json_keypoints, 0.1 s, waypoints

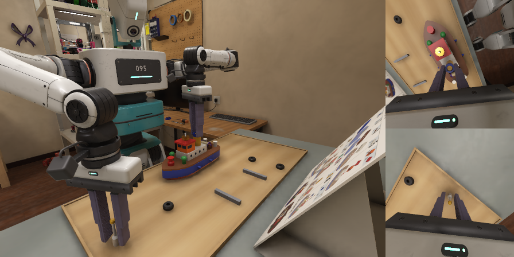R 511 -336 852, 0 -1 -100, -88 -48 0, 29. L 402 41 950, 0 0 -100, -95 32 -1, 28. Base. Camera 837 -449 1161, -65 70 -29, 74 67 -3
{"right": {"points": [510.9, -335.5, 972.4, 532.3, -324.5, 852.3, 489.3, -347.8, 852.5]}, "left": {"points": [400.9, 41.7, 1069.9, 379.0, 48.9, 949.8, 424.0, 33.6, 950.1]}, "base": [0.0, 0.0, 0.000]}

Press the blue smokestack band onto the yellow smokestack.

{"right": {"points": [510.6, -335.6, 964.4, 532.2, -324.5, 844.4, 489.2, -347.8, 844.5]}, "left": {"points": [402.2, 41.0, 1067.9, 383.7, 47.3, 948.0, 419.6, 35.1, 947.8]}, "base": [0.3, -0.1, 0.000]}
